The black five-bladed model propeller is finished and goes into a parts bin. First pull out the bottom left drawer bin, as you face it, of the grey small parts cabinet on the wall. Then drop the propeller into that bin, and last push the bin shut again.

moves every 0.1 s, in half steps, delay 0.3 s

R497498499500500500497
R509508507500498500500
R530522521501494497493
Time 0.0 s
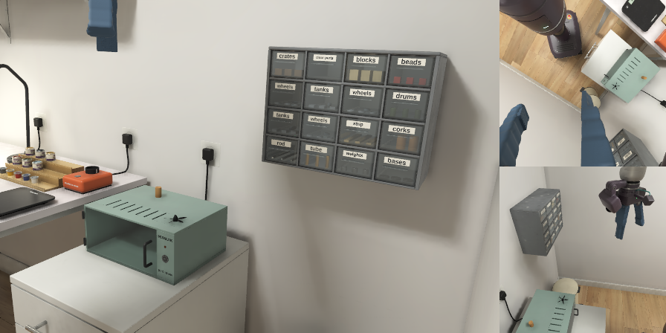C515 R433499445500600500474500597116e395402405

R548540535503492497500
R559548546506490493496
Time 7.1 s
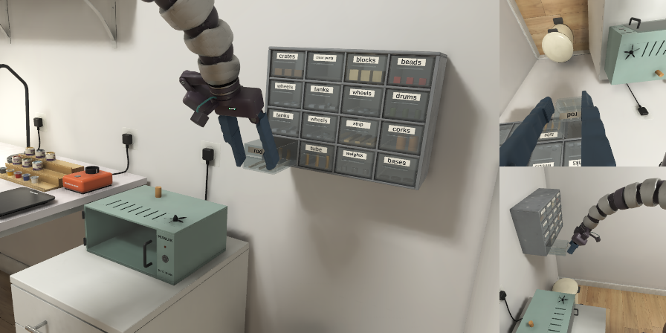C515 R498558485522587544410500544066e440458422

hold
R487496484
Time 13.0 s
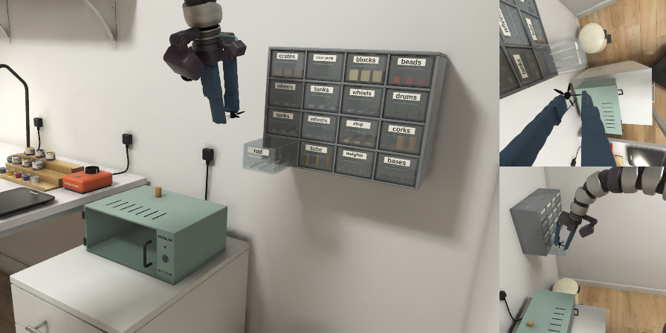C515 R487533494516594531451535420036e430442436

R554510490
R541506490
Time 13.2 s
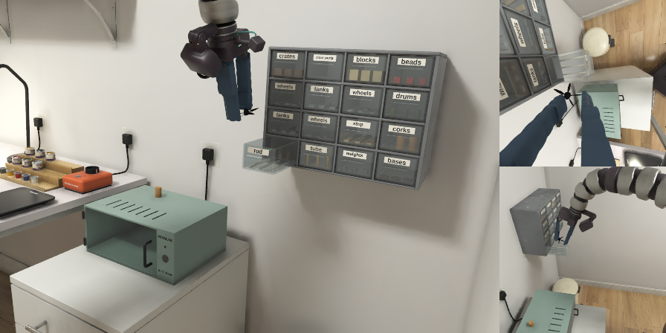C515 R493533493516594531453534419036e433445436

R528502494
R518500495
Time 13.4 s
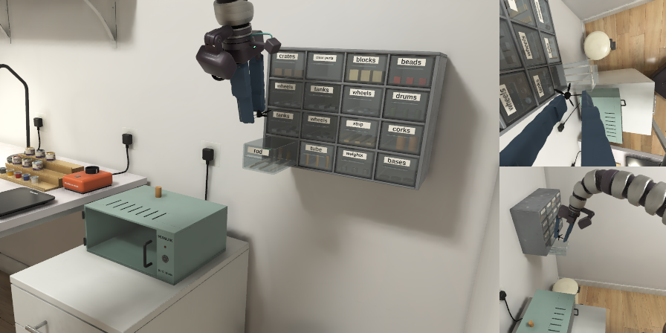C515 R501534491516594530453534418036e437451438

R507500497
R501496497
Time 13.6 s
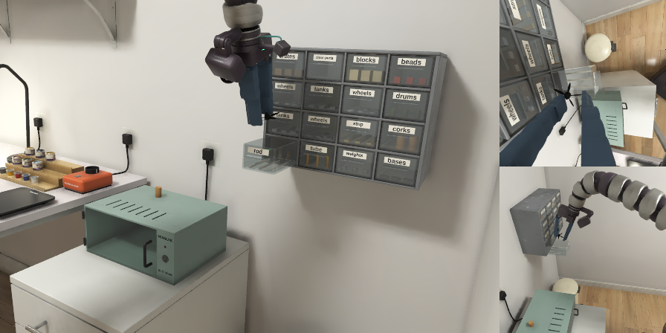C515 R506535491517594530453534418036e441458440

hold
hold
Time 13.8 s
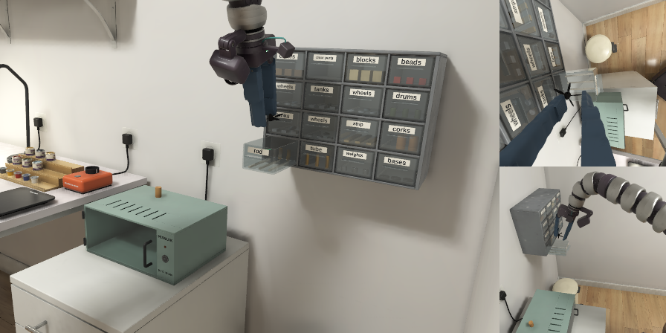C515 R507536491517594530453535419036e442459440

R501520508
R505544519497500499500e511554528
R509558522e509566529
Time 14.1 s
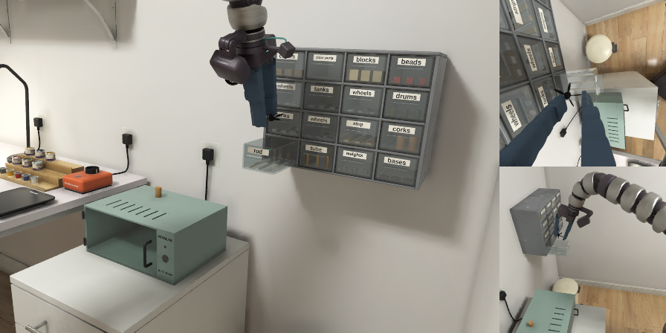C515 R507536491517594530453535419036e442459440

R508560521e510562520
R508556516502500499500e513558512
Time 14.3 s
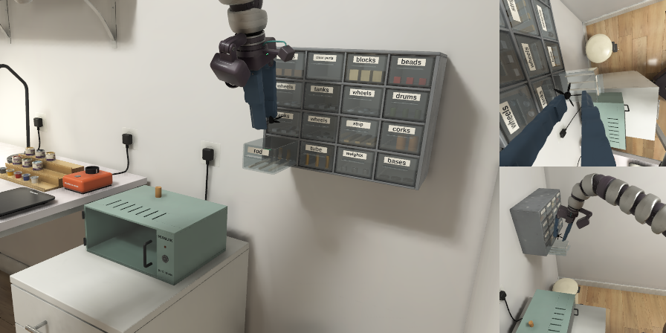C515 R507539492517594530453534419036e442460441

R508552514e514554509
R504538511e508542505
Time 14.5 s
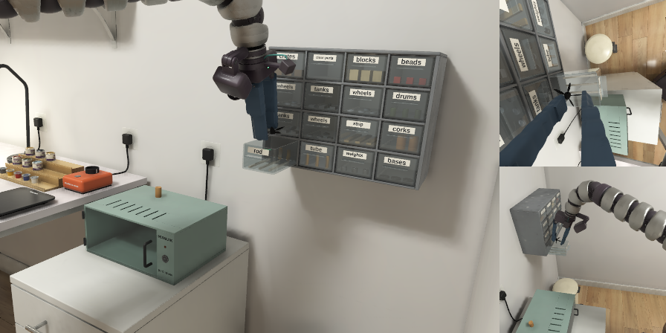C515 R508546495517594529453533418036e444468444

R502528506e505532502
R501510502
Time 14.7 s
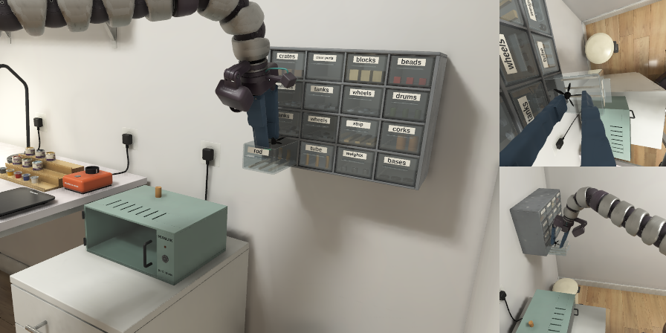C515 R510553497517594529453533418036e446477446

R499500498502500499510
R499494498502500499507
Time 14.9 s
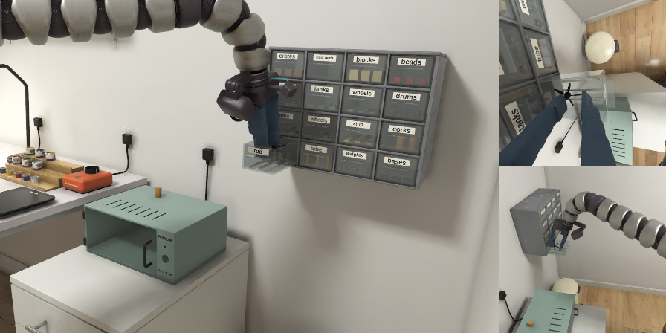C515 R510557498517594529453534418036e446481447

hold
hold
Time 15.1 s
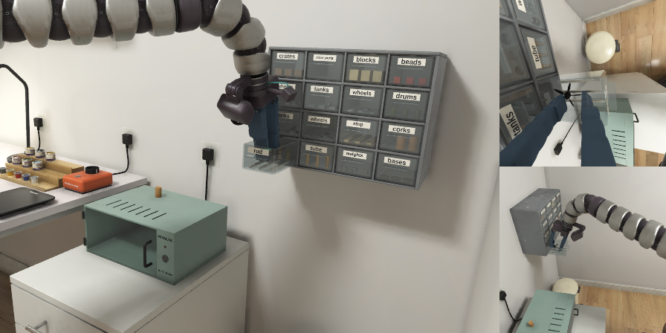C515 R510558499517594529454534418036e446481447

hold
hold
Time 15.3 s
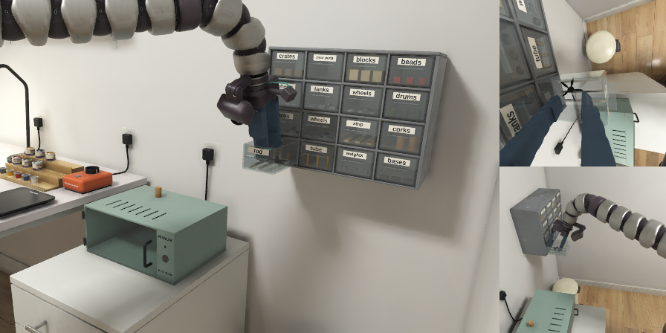C515 R510558499517594530454534418044e446480447

R493470488
R488442479
R483422472
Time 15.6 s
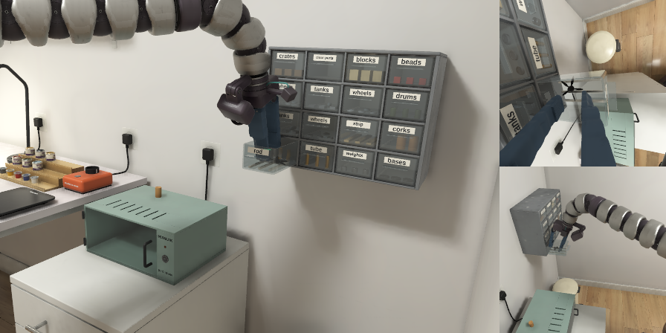C515 R511558499517594530454534418044e446480447

R482424464e486436480
R479446452
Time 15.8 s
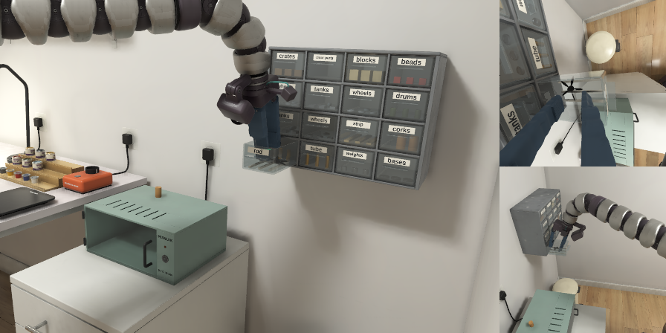C515 R510554497517594530454535419044e445473445

R478470442500502500500
R473496431e477458447
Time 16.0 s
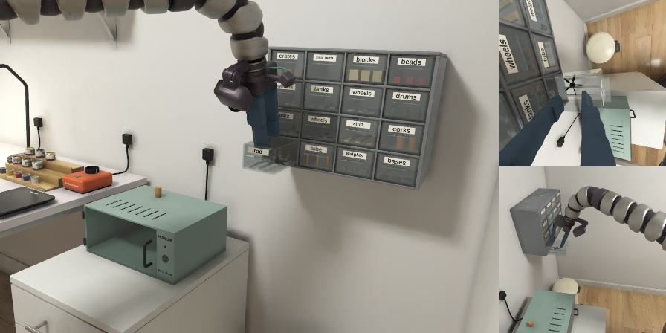C515 R508548495517594531454535419044e443469444

R468512422500500500500e479472435
R466526423e487476423
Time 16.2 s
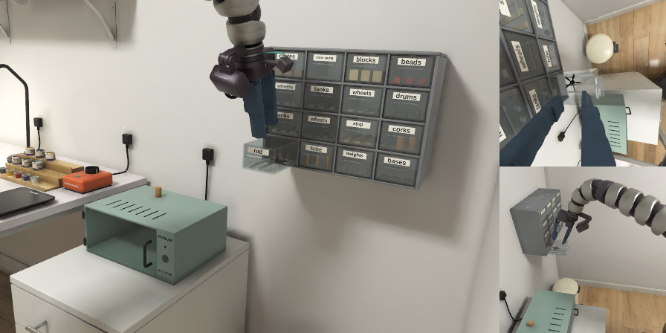C515 R505542489517594531454535419044e440457436

R467532425500500500500e494484419
R474546444500500500500e507500440
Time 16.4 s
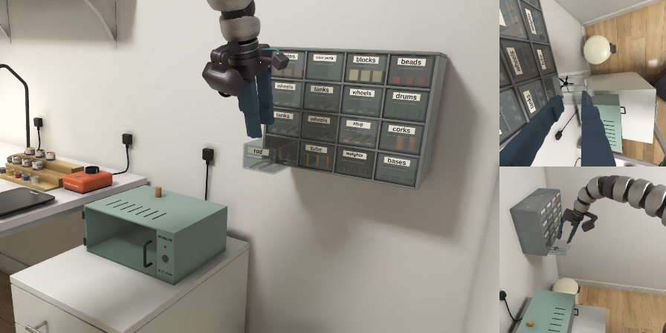C515 R502542482518593532454536419044e437453429

R481562467
R492568486
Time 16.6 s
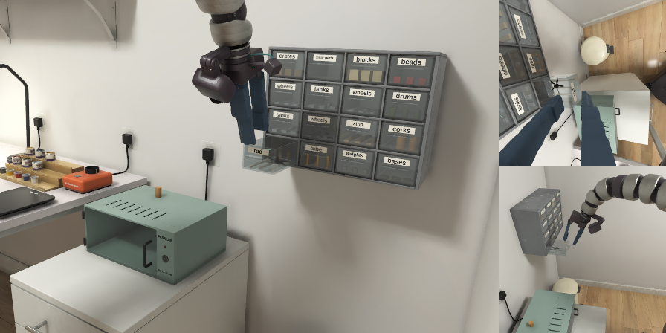C515 R500545475519593532454537419044e437451424

R507558506
R514540525
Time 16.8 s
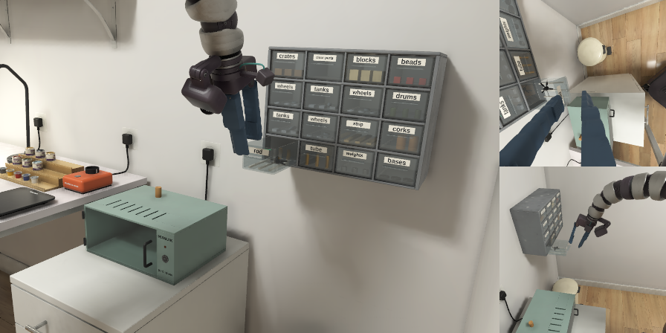C515 R497550469519593533454538420044e437451416

R525522542
R530506555
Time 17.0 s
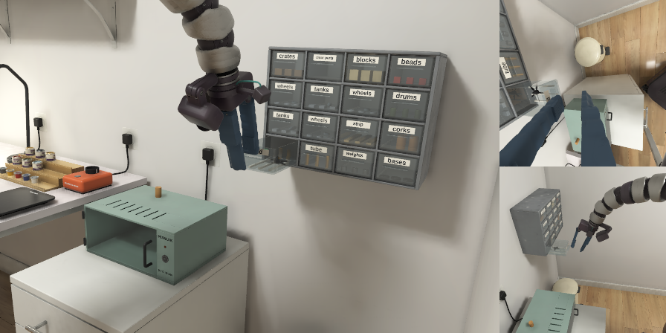C515 R496559468518593532454537419044e439457417

R534498560
R535496563
